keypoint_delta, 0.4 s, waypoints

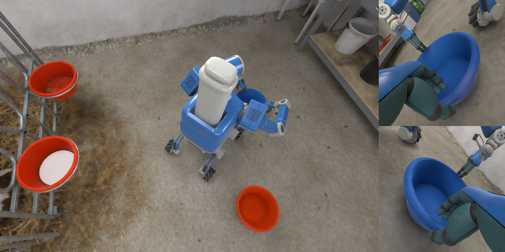R 790 1493 955, 0 100 0, -70 0 72, 34, tips 15 22 125, 21 71 125, 4 72 125. L 575 1492 1176, 0 100 0, -69 0 72, 37, tips 15 -21 124, 21 -73 125, 4 -73 125. Base. Camera 1640, 4 89 46, 100 -5 0

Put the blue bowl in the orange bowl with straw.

R499525500499499503505500497t500500500i500500501m500499500 L500524500511501490491501511t501493499i500505499m500503499 B500500500
